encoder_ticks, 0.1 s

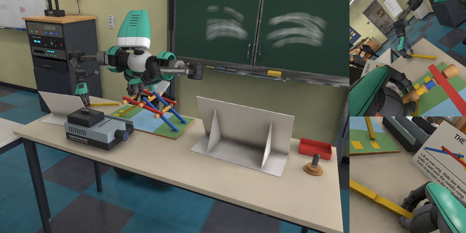R joints 109 71 -93 124 82 -50 28, 506 -148 6, -8 15 -98, 86 52 1, 12, tips 15 32 125, 24 59 126, 6 59 125, -10 40 66, -21 39 60. L joints 122 66 -92 91 140 -79 -65, 525 219 134, 0 -19 -98, 2 98 -19, 16, tips 15 -30 124, 24 -61 125, 6 -61 125, -10 -43 56, -22 -42 51. Torso joints 114. Base. Camera 1819 1057 715, -83 -37 -42, -42 91 2
3293,2861,990,3463,2982,1477,2364,12,15,32,125,24,59,126,6,59,125,-10,40,66,-21,39,60,3441,2795,1003,3088,3636,1146,1311,16,15,-30,124,24,-61,125,6,-61,125,-10,-43,56,-22,-42,51,114,0,0,2048

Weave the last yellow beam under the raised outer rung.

3293,2861,989,3463,2983,1476,2364,0,16,43,122,23,54,124,6,55,123,-10,40,64,-21,39,58,3442,2794,1003,3088,3636,1146,1312,1,16,-49,118,22,-51,122,6,-53,121,-11,-43,56,-22,-42,51,114,0,0,2048
